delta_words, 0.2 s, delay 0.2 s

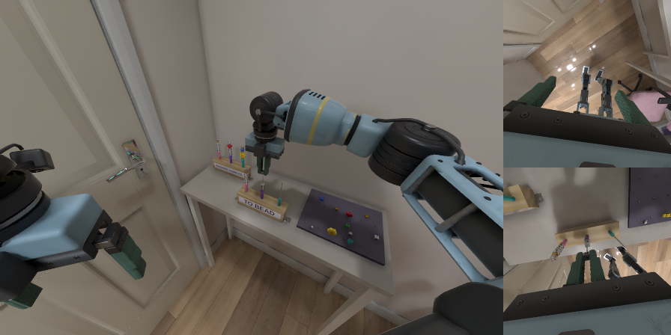R 39 343 447, 0 100 0, 89 0 -46, 11. L -210 241 85, 0 100 0, 97 0 26, 110. Base. Camera 1338, 0 60 80, 100 0 0

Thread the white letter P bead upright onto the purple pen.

R right 1 down 3 tipaway 0 close 4 L right 0 B500500500
